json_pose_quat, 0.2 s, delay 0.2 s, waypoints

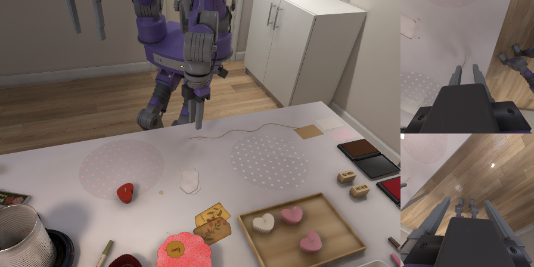R 520 32 271, 0 0 -100, 0 -100 0, 80. L 493 369 56, -1 0 -100, -50 -86 0, 26. Camera 1115 667 583, -70 -32 -64, -44 90 5
{"right": {"position": [0.520, 0.032, 0.271], "rotation": [0.000, 1.000, 0.000, 0.000], "gripper": 0.080}, "left": {"position": [0.493, 0.369, 0.056], "rotation": [0.001, 0.966, -0.260, -0.003], "gripper": 0.026}}

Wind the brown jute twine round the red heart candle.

{"right": {"position": [0.519, 0.032, 0.271]}, "left": {"position": [0.498, 0.367, 0.033], "rotation": [-0.003, 0.959, -0.283, -0.002]}}
